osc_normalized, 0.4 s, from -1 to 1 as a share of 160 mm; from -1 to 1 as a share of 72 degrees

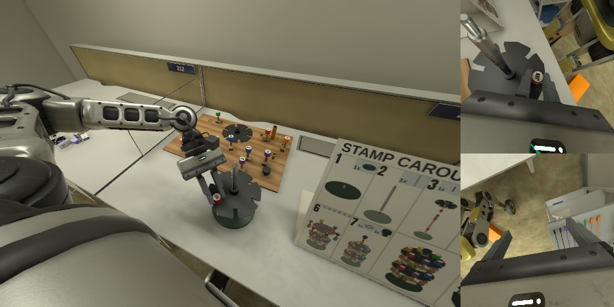R 57 -572 282, 0 0 -100, 0 -100 0, 110. L 266 182 117, -30 -62 -73, -90 43 0, 22. Base. Head 31 45. Camera 109 43 477, 61 37 -70, 52 -85 0

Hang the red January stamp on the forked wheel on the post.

[0.000, 0.000, 0.000, 0.000, 0.000, 0.000, -1.00, 0.004, 0.005, -0.018, 0.000, -0.001, 0.005, 0.27, 0.000, 0.000, 0.000, 0.000, 0.000]
